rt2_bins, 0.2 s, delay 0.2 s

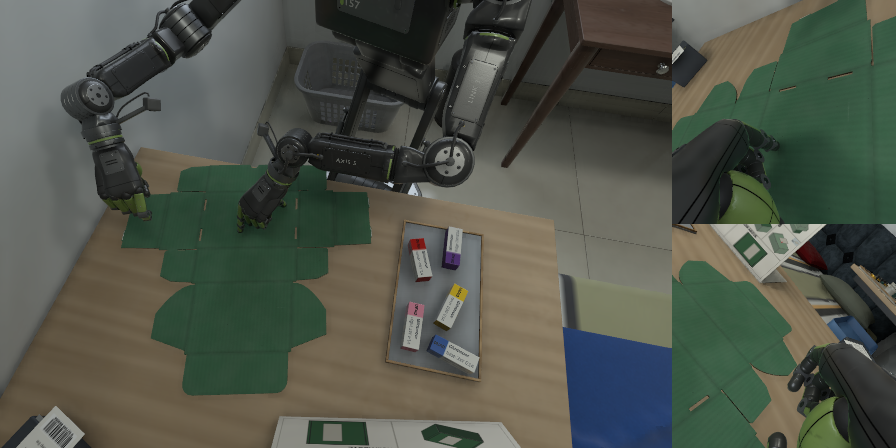R 618 -241 123, 11 13 -99, 64 75 17, 26, tips 16 18 106, 17 75 107, 6 44 74, -10 40 66, -21 39 60. L 483 -75 13, 0 0 -100, -91 42 0, 73, tips 15 13 123, 15 -106 124, 6 -44 74, -10 -40 66, -21 -39 60. Base. Camera 778 271 798, -41 -20 -89, -48 88 2

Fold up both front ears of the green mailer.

0 128 128 128 128 128 128 187 128 128 128 128 128 128 128 128 128 128 128 128 128 128 128 131 133 128 128 128 112 65 128 128 128 128 128 128 128 128 128 128 128 128 128 128 128 128 128 128
